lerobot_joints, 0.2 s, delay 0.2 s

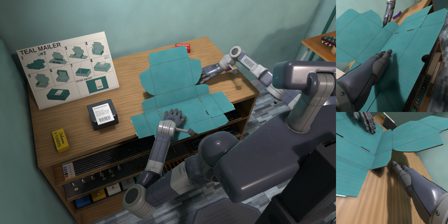R joints 16 71 -51 24 91 -74 -77, 675 -136 819, 4 13 -99, 31 94 14, 30, tips 57 104 74, 27 143 97, 5 153 102, -17 145 97, -40 122 85. L joints 75 57 -100 111 52 -46 4, 465 165 802, 14 -10 -98, -81 57 -17, 29, tips 55 -104 74, 26 -144 97, 5 -153 101, -18 -145 97, -40 -123 85. Torso joints 499. Base. Camera -250 533 1839, 60 -28 -75, -41 -91 1
{"right_j1.pos": 16.1, "right_j2.pos": 71.1, "right_j3.pos": -50.6, "right_j4.pos": 24.1, "right_j5.pos": 90.9, "right_j6.pos": -73.6, "right_j7.pos": -77.1, "right_grip.pos": 31, "right_thumb_x.pos": 56.5, "right_thumb_y.pos": 103.7, "right_thumb_z.pos": 74.3, "right_index_x.pos": 27.3, "right_index_y.pos": 143.3, "right_index_z.pos": 97.0, "right_middle_x.pos": 4.6, "right_middle_y.pos": 153.2, "right_middle_z.pos": 101.8, "right_ring_x.pos": -17.3, "right_ring_y.pos": 145.1, "right_ring_z.pos": 97.3, "right_little_x.pos": -39.8, "right_little_y.pos": 122.4, "right_little_z.pos": 85.0, "left_j1.pos": 75.1, "left_j2.pos": 56.7, "left_j3.pos": -100.3, "left_j4.pos": 111.2, "left_j5.pos": 52.1, "left_j6.pos": -46.4, "left_j7.pos": 4.2, "left_grip.pos": 31, "left_thumb_x.pos": 55.1, "left_thumb_y.pos": -104.1, "left_thumb_z.pos": 74.0, "left_index_x.pos": 26.4, "left_index_y.pos": -143.5, "left_index_z.pos": 97.1, "left_middle_x.pos": 4.6, "left_middle_y.pos": -153.5, "left_middle_z.pos": 101.4, "left_ring_x.pos": -17.6, "left_ring_y.pos": -144.9, "left_ring_z.pos": 97.5, "left_little_x.pos": -39.8, "left_little_y.pos": -122.5, "left_little_z.pos": 84.9, "t1.pos": 499.3, "forward.pos": 0.0, "left.pos": 0.0, "turn_left.pos": 0.0}

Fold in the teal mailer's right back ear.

{"right_j1.pos": 16.0, "right_j2.pos": 70.9, "right_j3.pos": -50.7, "right_j4.pos": 23.9, "right_j5.pos": 90.6, "right_j6.pos": -73.0, "right_j7.pos": -77.2, "right_grip.pos": 30, "right_thumb_x.pos": 53.5, "right_thumb_y.pos": 104.5, "right_thumb_z.pos": 74.2, "right_index_x.pos": 27.2, "right_index_y.pos": 143.4, "right_index_z.pos": 97.0, "right_middle_x.pos": 4.6, "right_middle_y.pos": 153.2, "right_middle_z.pos": 101.7, "right_ring_x.pos": -17.3, "right_ring_y.pos": 144.6, "right_ring_z.pos": 98.0, "right_little_x.pos": -39.8, "right_little_y.pos": 122.4, "right_little_z.pos": 85.0, "left_j1.pos": 73.8, "left_j2.pos": 57.2, "left_j3.pos": -100.0, "left_j4.pos": 110.3, "left_j5.pos": 52.4, "left_j6.pos": -48.1, "left_j7.pos": 5.0, "left_grip.pos": 15, "left_thumb_x.pos": 55.2, "left_thumb_y.pos": -103.7, "left_thumb_z.pos": 74.7, "left_index_x.pos": 26.5, "left_index_y.pos": -142.8, "left_index_z.pos": 97.5, "left_middle_x.pos": 2.4, "left_middle_y.pos": -145.4, "left_middle_z.pos": 110.5, "left_ring_x.pos": -17.8, "left_ring_y.pos": -144.2, "left_ring_z.pos": 98.1, "left_little_x.pos": -39.9, "left_little_y.pos": -122.5, "left_little_z.pos": 84.9, "t1.pos": 499.1, "forward.pos": 0.0, "left.pos": -0.1, "turn_left.pos": 0.0}
